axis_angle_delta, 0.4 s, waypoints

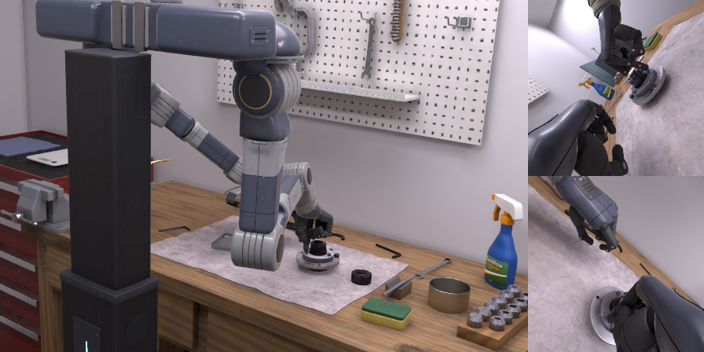R 448 -87 65, 0 1 -100, 100 7 0, 0, tips 21 44 80, 18 45 124, 6 43 74, -10 40 66, -22 39 60. L 570 21 57, 30 -41 -86, 9 91 -41, 8, tips 17 -31 106, 18 -64 107, 7 -44 74, -10 -40 66, -21 -39 59. Base. Camera -932 -957 677, 78 57 -26, 60 -80 4

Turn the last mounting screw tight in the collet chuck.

right position: -0.2 0.3 -0.9; rotation: -0.01 0.01 -1.00 52.3; thumb: 0.0 0.1 0.0; index: -0.1 0.7 0.2; middle: 0.0 0.0 0.0; ring: 0.0 0.0 0.0; little: 0.0 0.0 0.0
left position: 0.1 0.0 0.0; rotation: 0.57 0.81 0.14 0.1; gripper: 0.8; thumb: 0.0 0.0 0.0; index: 0.0 0.0 0.0; middle: 0.0 0.0 0.0; ring: 0.0 0.0 0.0; little: 0.0 0.0 0.0
base: 0.0 0.0 0.0
